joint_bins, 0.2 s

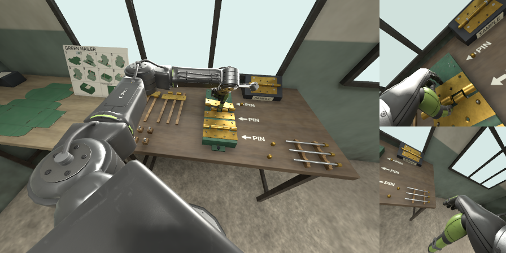R joints 116 75 -75 120 90 -95 45, 396 -314 1117, 0 0 -100, 100 0 0, 96, tips 15 -12 123, 21 106 124, 4 106 125, -13 107 122, -28 104 102. L joints 87 40 -91 93 51 -87 84, 583 231 890, -3 5 -100, -87 -50 0, 37, tips 16 -12 124, 15 -83 125, 6 -45 63, -10 -43 56, -22 -42 51. Torso joints 353. Base. Head 37 50. Camera 84 46 1317, 51 39 -77, 60 -80 0

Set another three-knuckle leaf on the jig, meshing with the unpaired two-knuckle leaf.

128 128 128 128 128 128 128 255 128 128 128 128 128 128 128 128 128 128 128 128 128 128 128 127 128 128 128 127 130 130 58 128 128 128 128 128 128 128 128 128 128 128 128 128 128 128 128 128 128 128 128 128
